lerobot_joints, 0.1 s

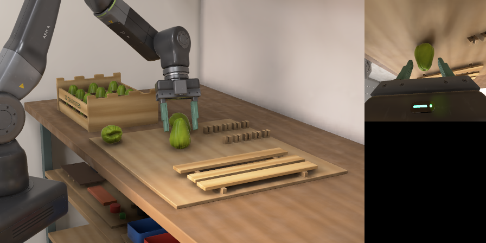R joints 28 36 93 -24 63 -51, 382 -334 70, -31 -24 -92, 59 -81 1, 65. Torso joints 381. Camera -1004 -939 505, 88 38 -27, 40 -92 1
{"j1.pos": 28.5, "j2.pos": 35.8, "j3.pos": 93.0, "j4.pos": -24.1, "j5.pos": 63.2, "j6.pos": -51.1, "grip.pos": 59, "t1.pos": 381.0}

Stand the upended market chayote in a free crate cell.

{"j1.pos": 34.6, "j2.pos": 33.4, "j3.pos": 89.9, "j4.pos": -6.8, "j5.pos": 61.5, "j6.pos": -44.9, "grip.pos": 56, "t1.pos": 381.0}
